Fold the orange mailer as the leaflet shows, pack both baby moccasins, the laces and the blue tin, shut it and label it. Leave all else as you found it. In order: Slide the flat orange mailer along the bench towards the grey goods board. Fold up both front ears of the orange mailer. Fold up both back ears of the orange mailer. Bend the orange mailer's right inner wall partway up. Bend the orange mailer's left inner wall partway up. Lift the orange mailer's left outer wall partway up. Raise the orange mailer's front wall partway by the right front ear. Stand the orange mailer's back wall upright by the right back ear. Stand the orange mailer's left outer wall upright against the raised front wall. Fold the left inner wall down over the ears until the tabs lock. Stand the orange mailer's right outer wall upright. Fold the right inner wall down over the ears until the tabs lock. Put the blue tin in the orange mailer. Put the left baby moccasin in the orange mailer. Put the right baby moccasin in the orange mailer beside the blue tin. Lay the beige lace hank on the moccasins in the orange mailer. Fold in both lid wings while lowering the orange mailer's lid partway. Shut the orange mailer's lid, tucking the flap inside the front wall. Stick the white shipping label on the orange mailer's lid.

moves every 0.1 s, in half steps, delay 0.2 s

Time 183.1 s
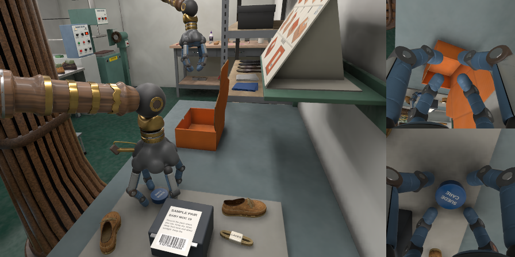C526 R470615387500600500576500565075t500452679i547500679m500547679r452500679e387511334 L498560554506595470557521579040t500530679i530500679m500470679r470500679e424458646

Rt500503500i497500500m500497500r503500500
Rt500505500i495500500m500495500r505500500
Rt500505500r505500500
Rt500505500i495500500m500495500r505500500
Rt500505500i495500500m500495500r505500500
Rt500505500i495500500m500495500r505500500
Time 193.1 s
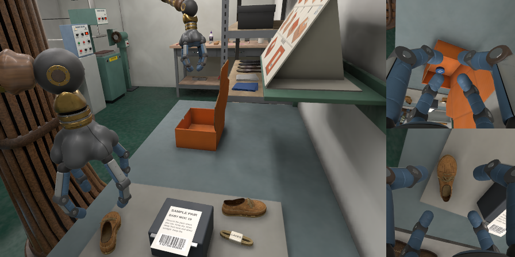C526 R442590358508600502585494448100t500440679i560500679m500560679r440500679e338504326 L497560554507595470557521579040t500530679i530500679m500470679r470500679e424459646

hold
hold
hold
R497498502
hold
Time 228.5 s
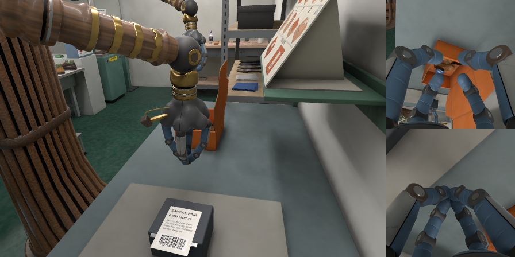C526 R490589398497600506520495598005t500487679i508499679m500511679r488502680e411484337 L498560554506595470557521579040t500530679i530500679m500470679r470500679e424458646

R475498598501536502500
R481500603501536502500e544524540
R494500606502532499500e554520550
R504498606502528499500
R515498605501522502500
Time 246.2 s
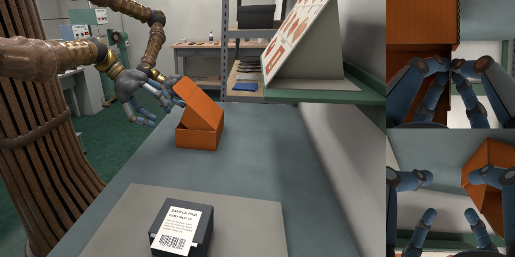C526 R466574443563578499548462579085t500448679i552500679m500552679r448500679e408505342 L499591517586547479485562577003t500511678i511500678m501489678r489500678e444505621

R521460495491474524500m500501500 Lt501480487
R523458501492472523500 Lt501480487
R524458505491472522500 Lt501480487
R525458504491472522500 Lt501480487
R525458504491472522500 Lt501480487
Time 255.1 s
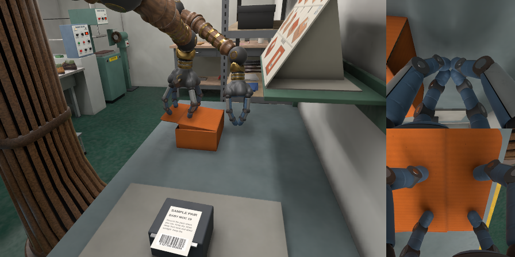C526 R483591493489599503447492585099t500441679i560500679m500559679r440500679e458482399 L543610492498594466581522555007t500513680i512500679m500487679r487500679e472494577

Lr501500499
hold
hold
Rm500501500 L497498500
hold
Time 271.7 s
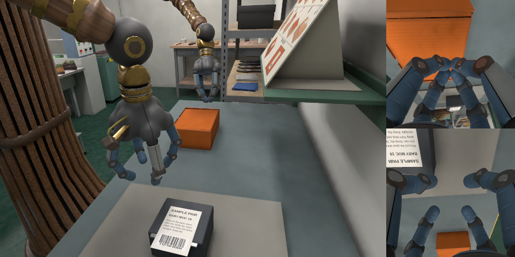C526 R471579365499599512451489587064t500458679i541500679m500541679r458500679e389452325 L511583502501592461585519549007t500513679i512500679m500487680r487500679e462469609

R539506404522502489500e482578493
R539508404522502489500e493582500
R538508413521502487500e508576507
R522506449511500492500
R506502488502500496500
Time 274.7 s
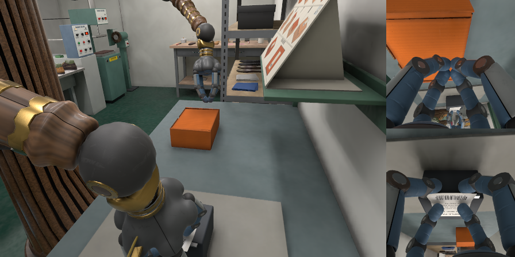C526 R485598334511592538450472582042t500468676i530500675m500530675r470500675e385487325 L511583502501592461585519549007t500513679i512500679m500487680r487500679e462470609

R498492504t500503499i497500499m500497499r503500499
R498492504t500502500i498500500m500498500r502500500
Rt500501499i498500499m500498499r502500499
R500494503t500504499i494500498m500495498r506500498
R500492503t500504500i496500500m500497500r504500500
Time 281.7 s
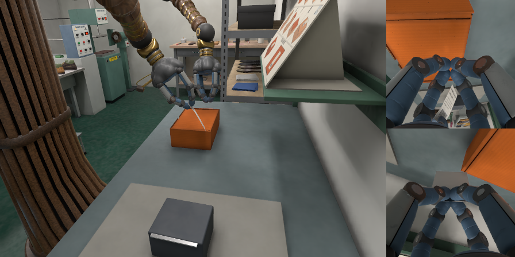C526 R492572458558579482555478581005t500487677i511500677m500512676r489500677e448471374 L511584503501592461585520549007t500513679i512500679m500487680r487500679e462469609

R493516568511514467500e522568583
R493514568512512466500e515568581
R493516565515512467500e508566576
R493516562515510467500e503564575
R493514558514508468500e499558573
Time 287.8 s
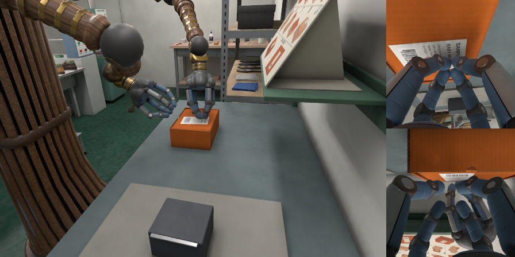C526 R468588485582554479554440559035t500472679i527500679m500527679r473500679e451515411 L502594483502592461585519549010t500517681i513501679m500487679r488500679e470474594

R480474398504502522500t500483500i518500500m500519500r482500500e475442375 L492516499i499500499
R479476401505502521500t500483500i518500500m500519500r482500500e466434376 L499514498
R478476402505500524500e455426374 L498510501
R478474402505500524500e443420375
R482478424505502516500e450436405 L488498501
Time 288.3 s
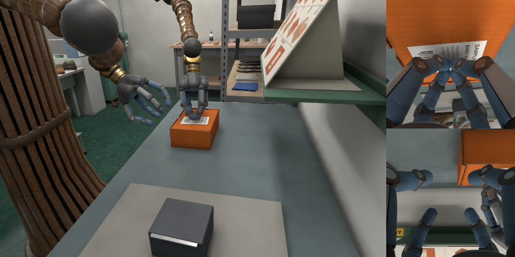C526 R461581459569570483565449556087t500446679i552500679m500553679r448500679e445500378 L497596484502592461585519549006t500512679i512500679m500487679r488500679e469474595

R490490463 L478484504
R497498492500500503500 L466480508
R501498504498500501500 L455488513
L458502511
R498500501 L476512505
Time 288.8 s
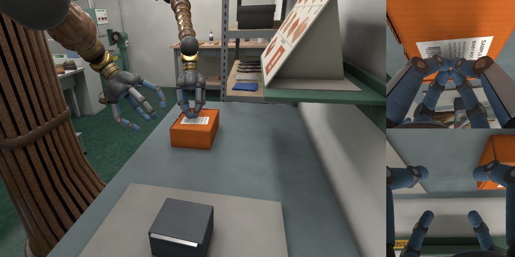C526 R457578443560579486571456555100t500441679i559500679m500560679r441500679e435488358 L493594485502592461585519549007t500513680i512500679m500487679r488500679e468472597

L491516502
L499514498e505508489
L499510498
hold
L498482507t500506500i506501500m500496500r495500500
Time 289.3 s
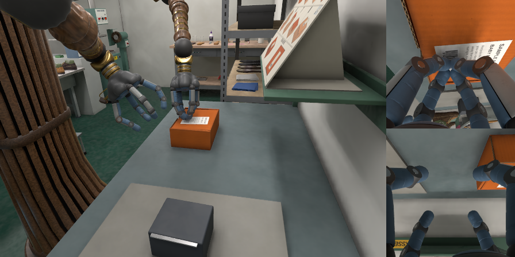C526 R457578444560579485571456555100t500441679i559500679m500560679r441500679e435488359 L488596486502592461585519549006t500512679i512500679m500487679r488500679e467474599

L499444518t500513500i513501500m500490500r489501500
L505424544t500515499i516500500m500485500r484500500e482440540
L507436574t500517500i518500500m500482500r482500500e467442559
L511452593t500517500i518500500m500482500r481500500e454456573
L513460599t500517500i518500500m500481500r481500500e449468572
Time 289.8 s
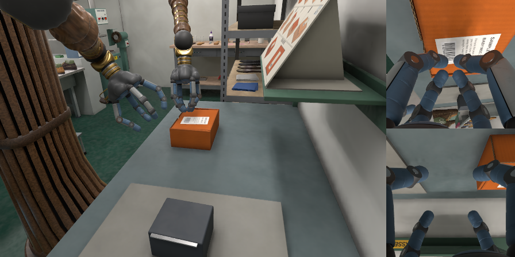C526 R458578444560579485571456555100t500441679i559500679m500560679r441500679e435488359 L488587491502592461585519550025t500523679i522500678m500479679r479500678e465466604

L515460601t500517500i518500500m500481500r481500500e445472570
L512460598t500517500i518500500m500481500r481500500e443478567
L514460597t500515500i516500500m500484500r484500500e440480564
L512462598t500509500e439486559
L510468575e455492540
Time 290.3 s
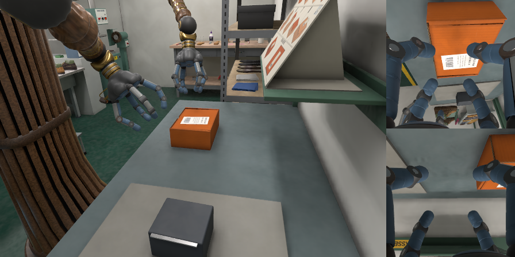C526 R458578444560579485571456555100t500441679i559500679m500560679r441500679e435488359 L493575518502592461585519549081t500551679i549500678m500451679r450500678e450455624

L503486535
hold
hold
hold
hold
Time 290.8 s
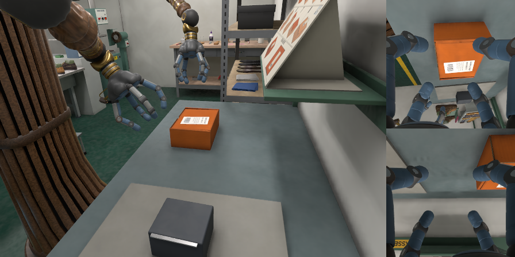C526 R457578444560579485571456555100t500441679i559500679m500560679r441500679e435488359 L495569534501592461585520549100t500559679i559500678m500441679r440500678e440452634

hold
L496496498
hold
L498498497
hold
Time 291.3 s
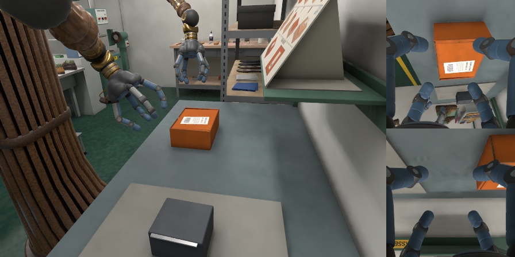C526 R457578444560579485571456555100t500441679i559500679m500560679r441500679e435488359 L495569533501592461585520549100t500559679i559500678m500440679r440500678e440452634

hold
hold
hold
hold
hold
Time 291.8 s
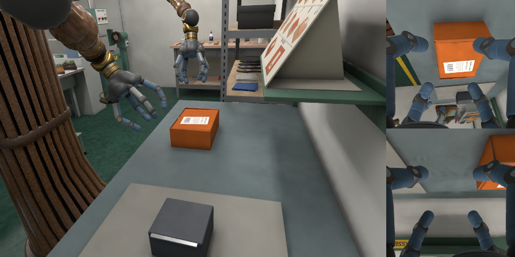C526 R458578444560579485571456555100t500441679i559500679m500560679r441500679e435488359 L495569533501592461585520549100t500559679i559500678m500440679r440500678e440452634

hold
hold
hold
hold
hold
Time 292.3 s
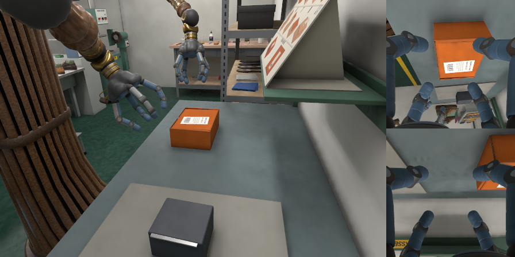C526 R458578444560579485571456555100t500441679i559500679m500560679r441500679e435488359 L495569533501592461585520549100t500559679i559500678m500440679r440500678e440452634

done
